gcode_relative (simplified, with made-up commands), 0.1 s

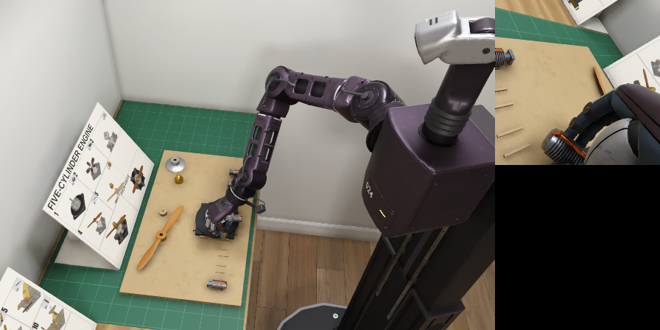R 386 -269 79, 0 -1 -100, 98 19 0, 19, tips 12 21 105, 20 52 106, 6 52 105, -8 34 48, -18 34 44. Base. Camera 549 476 1179, -20 -65 -73, -97 24 5

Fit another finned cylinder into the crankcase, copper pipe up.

G91 G1 X-1.3 Y-7.3 Z-1.2 A0.4 B-0.2 C-2.8 S4.0
M100 (little) -0.3 0.9 -1.0
